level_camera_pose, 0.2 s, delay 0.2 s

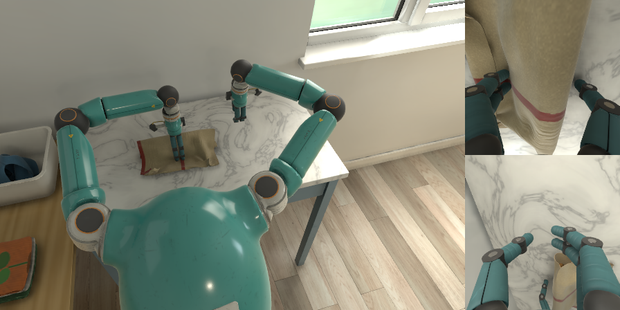R 13 795 929, -7 97 25, 25 26 -93, 28, tips 0 -23 146, 12 22 147, -12 22 147. L -213 873 827, 0 100 -1, -25 1 97, 104, tips 0 61 145, 12 -60 146, -12 -60 147. Base. Camera 1748, 0 75 67, 100 0 0
R503699482493597525525526407028t500500500i500500500m500500500 L447718457500600499475501597104t500500500i500500500m500500500 B500500500

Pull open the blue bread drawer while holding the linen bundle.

Rt500499500i500501500 L447718457500600500475500597077t500487500i500517500m500515500
